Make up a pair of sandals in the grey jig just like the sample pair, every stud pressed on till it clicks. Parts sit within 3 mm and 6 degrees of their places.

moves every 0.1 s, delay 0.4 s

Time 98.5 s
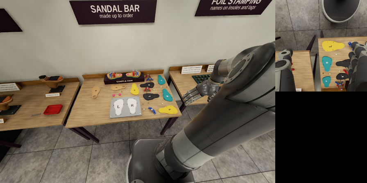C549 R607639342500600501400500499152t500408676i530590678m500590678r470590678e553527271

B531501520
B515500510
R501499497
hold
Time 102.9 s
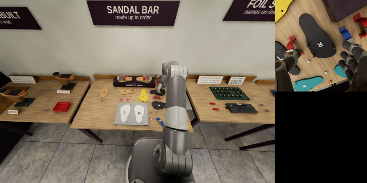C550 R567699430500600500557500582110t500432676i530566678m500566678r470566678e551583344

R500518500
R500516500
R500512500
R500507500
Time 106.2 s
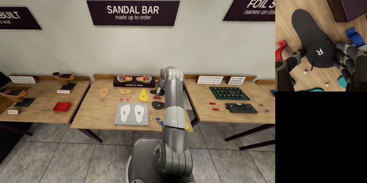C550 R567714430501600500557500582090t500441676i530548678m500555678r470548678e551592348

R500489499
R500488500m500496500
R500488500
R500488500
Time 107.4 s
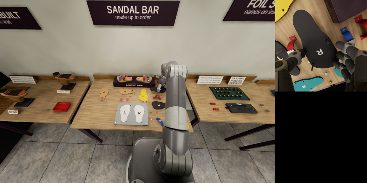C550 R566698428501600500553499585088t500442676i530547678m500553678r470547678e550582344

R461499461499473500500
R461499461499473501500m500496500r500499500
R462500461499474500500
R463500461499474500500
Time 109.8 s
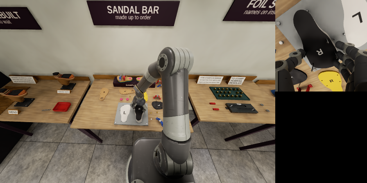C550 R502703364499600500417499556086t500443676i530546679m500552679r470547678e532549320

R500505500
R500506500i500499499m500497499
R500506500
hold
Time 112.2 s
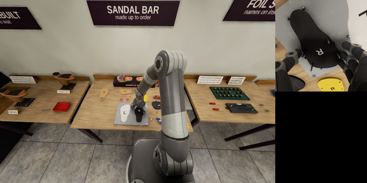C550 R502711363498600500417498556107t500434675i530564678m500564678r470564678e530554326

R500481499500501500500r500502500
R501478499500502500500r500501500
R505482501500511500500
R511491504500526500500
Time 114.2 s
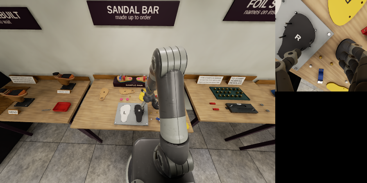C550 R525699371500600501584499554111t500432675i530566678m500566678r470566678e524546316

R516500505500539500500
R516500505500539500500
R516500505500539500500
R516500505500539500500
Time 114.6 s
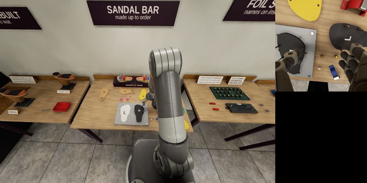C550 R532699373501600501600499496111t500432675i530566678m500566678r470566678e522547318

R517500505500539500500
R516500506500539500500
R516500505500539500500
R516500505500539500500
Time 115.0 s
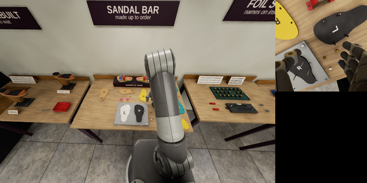C550 R539698375500600500580500440111t500432675i530566678m500566678r470566678e518550319

R517500505500540500500
R516500505500539500500
R516500505500538499500
R515500505500537499500
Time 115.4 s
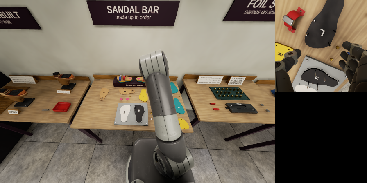C550 R546698377500600500531500405111t500432675i530566678m500566678r470566678e514554322

R512500504501530500500e496509506
R509500502501520500500e499505504
R506500501500511500500e498503502
R501500501500504500500e499502501
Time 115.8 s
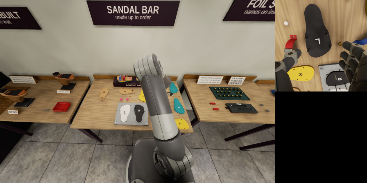C550 R553698380500600500471500404111t500432675i530566678m500566678r470566678e509559325

hold
hold
hold
R500500500500494500500
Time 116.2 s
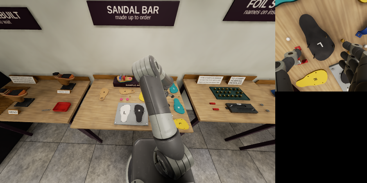C550 R557698381500600500446500416111t500432675i530566678m500566678r470566678e507562328

R500500500500486500500
R501500500500475500500
R501500500500466500500
R500500501500462500500
R500500501500460500500
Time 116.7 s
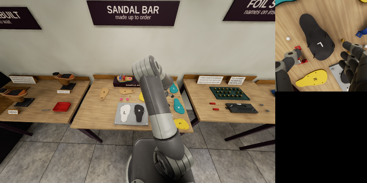C550 R557698381500600500449500414111t500432675i530566678m500566678r470566678e508562327

R500499500500459500500
R500499501500459500500
R500500501500460500500
R500500501500460500500
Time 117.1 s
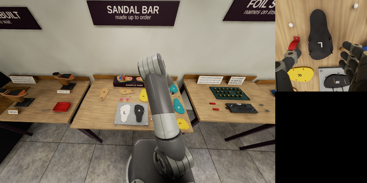C550 R557699381500600500494500400111t500432675i530566678m500566678r470566678e514558327

R500500500500460500500
R500499500500460500500
R500500500500460500500
R500500501500460500500e521495498
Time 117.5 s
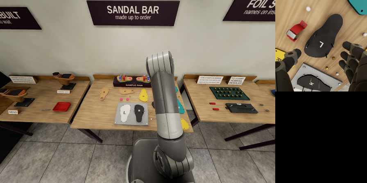C550 R557698381500600500554500416111t500432675i530566678m500566678r470566678e522555326

R500500501500460500500
R500499501500460500500
R500500500500460501500
R500500500499460501500
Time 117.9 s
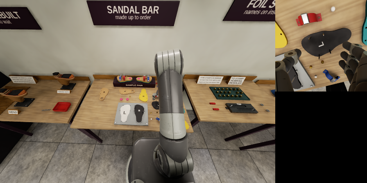C550 R557698381501600500593499464111t500432675i530566678m500566678r470566678e529553325

R500500500500460500500
R500500500500460500500
R500500500500460500500
R500500501500460500500
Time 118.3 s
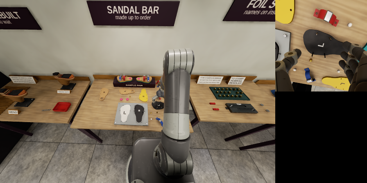C550 R557699382500600500597500525111t500432675i530566678m500566678r470566678e538551324

R500500501500460500500
R500500501500460500500
R500500500500460500500
R500500500500460500500
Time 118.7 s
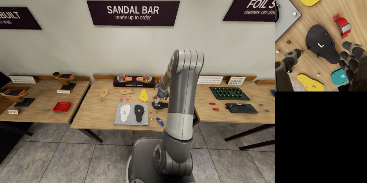C550 R557699382500600500563500577111t500432675i530566678m500566678r470566678e545551323

R500500500499461500500
R500500501499463500500
R500500501500472500500
R500501500500482500500
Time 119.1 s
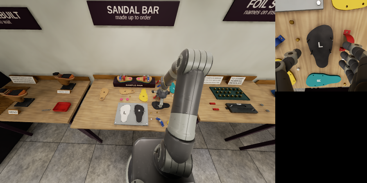C550 R557699382500600500506500600111t500432675i530566678m500566678r470566678e551551322

R500500499500492500500
R500500500500498500500
hold
hold
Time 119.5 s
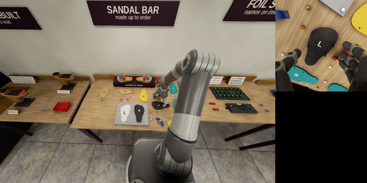C550 R556699383500600500454500589111t500432675i530566678m500566678r470566678e557552321

R500506500
R499513500500501501500
R499519500
R500521500
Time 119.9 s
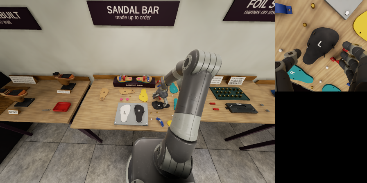C550 R557699383500600500447500585111t500432675i530566678m500566678r470566678e558552321

R500520500
R500518500
R501515500
R501513500
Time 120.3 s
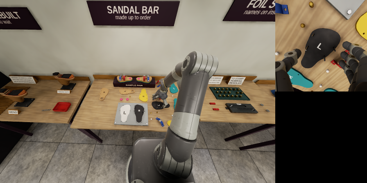C550 R556705382500600500448500585111t500432675i530566678m500566678r470566678e558555324

R500507500
hold
hold
Rt500505500i500495500m500496500r500495500
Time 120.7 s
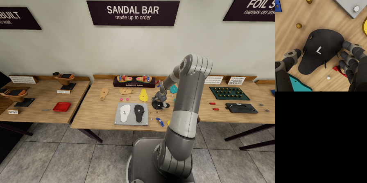C550 R557713383500600500448500585111t500432675i530566678m500566678r470566678e559560328

Rt500513500i500487500m500488500r500488500
Rm500488500r500487500
Ri500487500m500488500r500488500
Rt500494500i500488500m500500501r500488500
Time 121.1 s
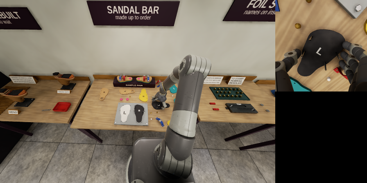C550 R557714383500600500448500585111t500432675i530566678m500566678r470566678e559561330

Rt500495500i500501500m500499500r500500501
Rt500498501i500502500r500502500
Rt500505500i500501500m500495500r500499500
Ri500497500m500495500r500497499
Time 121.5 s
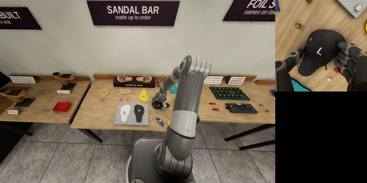C550 R557714383500600500448500585094t500441676i530552678m500558678r470552678e559561329

hold
Rm500495500
Rt500504500i500498500m500494500r500499500
hold
Ri500497500
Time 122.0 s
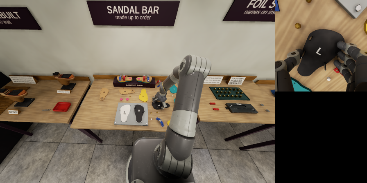C550 R557714383500600500448500585094t500439676i530550678m500556678r470549678e559561329

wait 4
R500496500t500504500r500498500
R500492500
R500489500
R499486499
R494479499500503500500
R487472498500507500500t500503500i500498500m500496500
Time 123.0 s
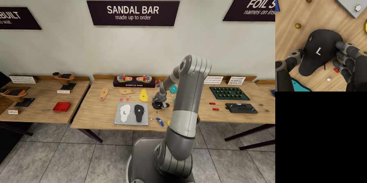C550 R557713382499600500448500585089t500441676i530547678m500553678r470548678e559561329

R474471495500513499500
R461474492500520500500
R452479491499524500500
R450484490499525500500
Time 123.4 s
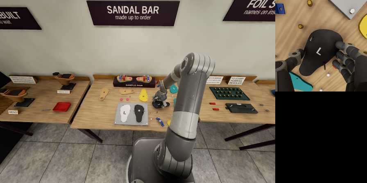C550 R555707382499600500450499586088t500442676i530547678m500553678r470546678e558557325

R449490490500526500500
R449493490500527500500
R448496489500526500500
R447499489500526501500
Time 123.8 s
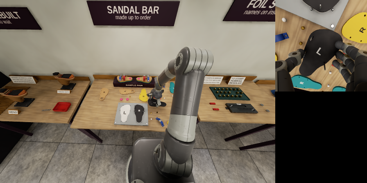C550 R540696379500600500475500597087t500442676i530546678m500552678r470546678e546548319

R447500490500527501500
R448499490500527500500
R448499490500526500500
R448500489500526500500
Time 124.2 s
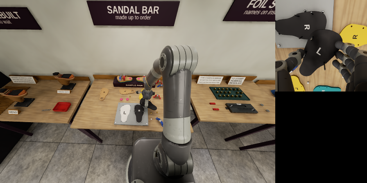C550 R517692375500600501516499599086t500443676i530546678m500552678r470546678e529545315

R448501489500527500500t500503500i500498500m500496499r500498500e468506491
R449502490500526501500
R456508491501522501500
R466513493501518500500
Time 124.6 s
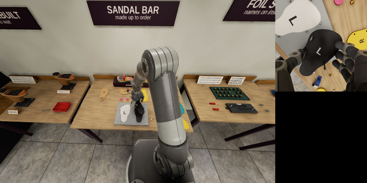C550 R494692370500600501554499584086t500443676i530546678m500552678r470546678e514545312

R480515496500511500500
R493512499
R500506500
hold
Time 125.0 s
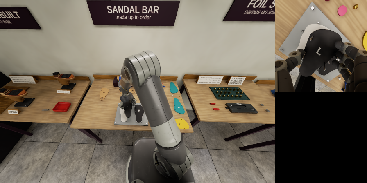C550 R472694366500600501582499558085t500443676i530545678m500551678r470545678e500548309

R500500500
hold
hold
R501499500500501500500
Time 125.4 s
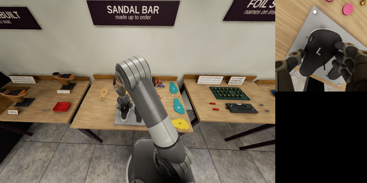C550 R467699365501600501587499549085t500443676i530545678m500551678r470545678e494552309

R500502499
R500508499
R500514499501499500500
R500517500
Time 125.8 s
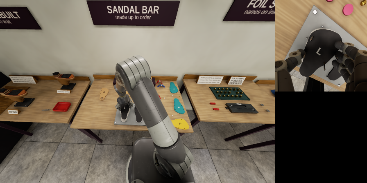C550 R467699365500600501587499549085t500443676i530545678m500551678r470545678e494552310

R501516499
R501511499
R500507500
R500505500
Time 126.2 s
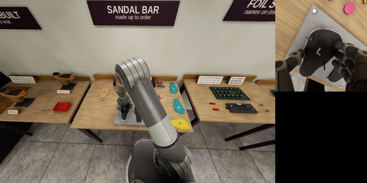C550 R467703365501600502587499549085t500443676i530545678m500551678r470545678e493554311

R500505500
R500506500
R501505500
Rt500504500i500499500r500499500
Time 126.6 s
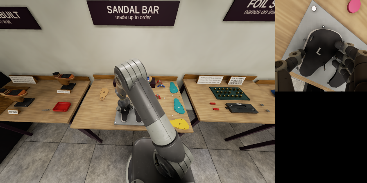C550 R467708365501600502587499549085t500443676i530545678m500551678r470545678e491557313

hold
hold
Rt500503500
Rt500501500m500499500
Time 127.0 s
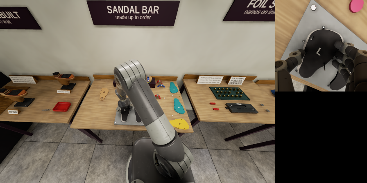C550 R467711365500600502587499549084t500443676i530544678m500551678r470545678e491559315

Rt500499500i500501500m500501500r500501500
Rt500497500i500503500m500502500r500503500
Rt500496500i500504500m500504500r500504500
Rt500495500i500505500m500505500r500505500
Rt500488500i500518500m500512500r500517500
Rt500490500i500518500r500517500
Rt500495500
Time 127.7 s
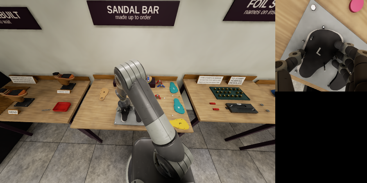C550 R467711365500600502587499549086t500443676i530544678m500552678r470545678e491559315

Rr500506500
Rt500501500
hold
hold
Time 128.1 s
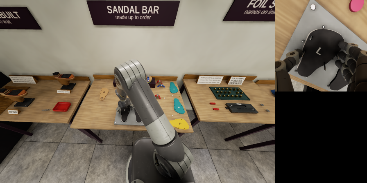C550 R467711365500600502587499549105t500433676i530559678m500562678r470559678e491559315

hold
R500499500
R500495500
R500489500
R500485500
R501482500
R506480500500503500500
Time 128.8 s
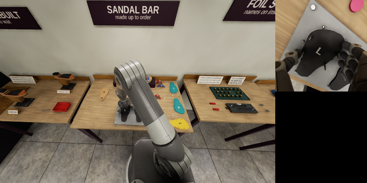C550 R467711365500600502587499549108t500433676i530565678m500564678r470564678e491559315

R515479501500506500500
R531487503500512500500
R546495506499518500500
R553500506499521500500
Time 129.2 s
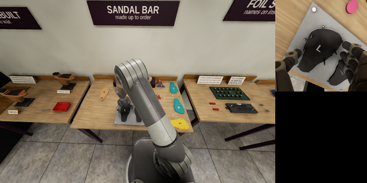C550 R467705365500600502587499549108t500433676i530565678m500564678r470564678e492555312

R554500506500522500500
R554500505500521500500
R554500506500521500500
R554500506499522500500
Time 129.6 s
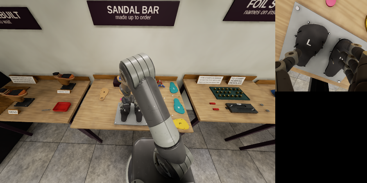C549 R480699366501600502594499533108t500433676i530565678m500564678r470564678e499550310

R554500506499522500500
R554500505500521500500e522500509
R554500506500521499500e522501509
R554500506500521499500e521502510
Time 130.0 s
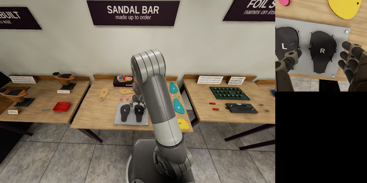C550 R504699368501600502600499500108t500433676i530565678m500565678r470564678e508548312

R554500506500521500500e520503510
R554500506500521500500
R554500506500521500500
R553500506500521500500
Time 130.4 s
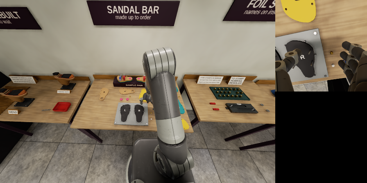C550 R528699371501600501594500467108t500433676i530565678m500565678r470564678e517547316

R554500505500521500500
R553500506500521500500
R554500506500522500500
R554500506500521499500
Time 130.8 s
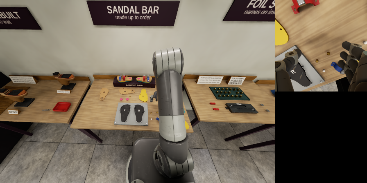C550 R551699374500600500579500439108t500433676i530565678m500565678r470564678e527550321

R554500505500521499500
R553500506500521500500
R553500506501521500500e525516511
R549501505501519500500e524515509
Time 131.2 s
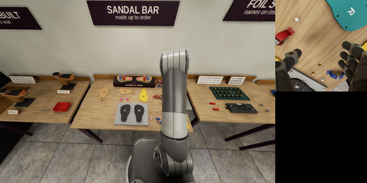C550 R575699376500600500554500416108t500433676i530565678m500565678r470564678e536554327

R541502504500516500500e520516509
R527505503500511499500
R515507502501506499500
R506505501
